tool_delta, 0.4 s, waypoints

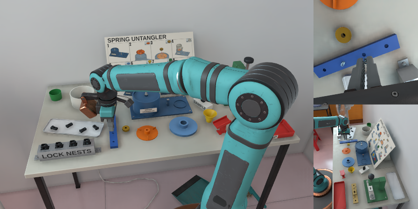R -178 723 818, 0 100 0, 0 0 -100, 6. Base. Camera 771, 0 60 80, 100 0 0

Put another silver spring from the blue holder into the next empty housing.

R373569449500499487501
